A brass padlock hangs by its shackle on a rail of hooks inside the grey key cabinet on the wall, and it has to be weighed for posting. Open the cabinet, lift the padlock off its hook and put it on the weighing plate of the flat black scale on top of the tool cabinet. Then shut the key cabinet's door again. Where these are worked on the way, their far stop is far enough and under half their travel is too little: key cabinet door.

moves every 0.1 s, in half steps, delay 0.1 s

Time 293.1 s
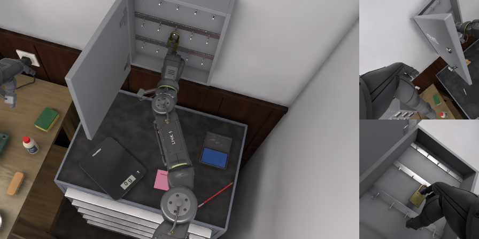C563 R512730420508556582517418555043t513506606i513585605m505537557r492534551l482534546e518725297 L418690362500600500474500404080t513510603i518411604m503411605r489410602l476412586e359669290

Rt500503500i500493501m500500501r500500501
R499498494t500491499i500504499m500500505r500499505l501499504
R502500500t500497500i500501500
R505500505t500491498i500505498r500500502l500500501
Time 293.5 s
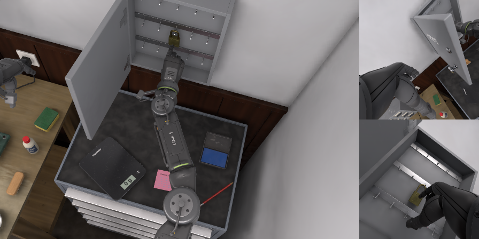C563 R511730419508556582518418555042t513503606i513579607m505536560r492534553l482533548e520724296 L418690362500600500474500404080t513510603i518411604m503411605r489410602l476412586e359669290

R506498511t500495499r500500501l500500501
R504496512
R503492510r500500501
R503486506
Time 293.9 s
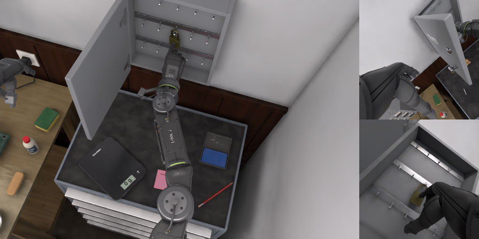C563 R512730422507557582517418555048t513497605i513578607m505537562r492533555l482533550e515725298 L418690363500600500474500404080t513510603i518411604m503411605r489410602l476412586e359669290

R503478504t500495500i500508498
R502480500t500493499i500511497
R502486498
hold
